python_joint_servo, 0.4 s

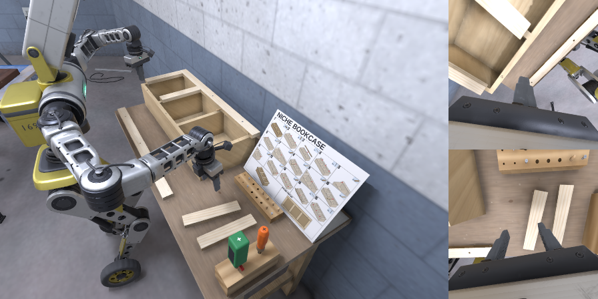R joints 90 73 -95 101 87 -79 9, 446 -381 142, 12 2 -99, 33 -94 3, 60. L joints 95 75 -77 126 102 -104 -3, 329 298 252, 0 0 -100, -82 -58 0, 0. Torso joints 360. Base. Camera 267 -936 810, 29 69 -66, 93 -38 1
right.servo_j([1.573, 1.270, -1.654, 1.755, 1.512, -1.373, 0.148])
right.gripper.move(0.060)
left.servo_j([1.660, 1.316, -1.337, 2.201, 1.778, -1.815, -0.045])
left.gripper.move(0.000)
torso.move(0.360)
base.move(0.000, 0.000, 0.000)

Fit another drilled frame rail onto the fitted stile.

right.servo_j([1.560, 1.262, -1.758, 1.617, 1.555, -1.369, 0.388])
left.servo_j([1.661, 1.316, -1.336, 2.200, 1.780, -1.817, -0.045])
